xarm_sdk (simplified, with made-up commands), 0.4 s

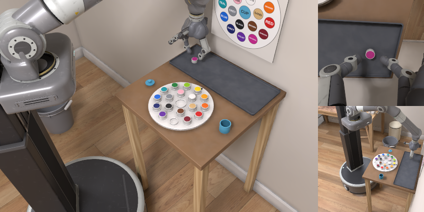R 647 288 852, -1 2 -100, -49 87 2, 46, tips 0 -36 176, 30 124 157, 0 33 178, -30 124 157. Base. Camera 312 -786 1687, 10 69 -72, 98 -21 -7
arm.set_servo_cartesian([647.3, 288.3, 851.8, 178.8, -0.1, -150.4])
arm.set_gripper_position(256)
arm.move_thumb(0.0, -35.8, 176.1)
arm.move_index(30.3, 124.5, 157.0)
arm.move_middle(0.0, 33.4, 177.7)
arm.move_ring(-30.3, 124.3, 156.8)
base.move(0.0, 0.0, 0.0)

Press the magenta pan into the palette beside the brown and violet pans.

arm.set_servo_cartesian([646.1, 287.9, 834.2, 178.8, 0.1, -150.4])
arm.set_gripper_position(169)
arm.move_thumb(0.0, -23.8, 176.1)
arm.move_index(30.3, 124.3, 157.2)
arm.move_middle(0.0, 22.4, 178.7)
arm.move_ring(-30.3, 124.6, 156.6)
base.move(0.1, 0.0, 0.0)
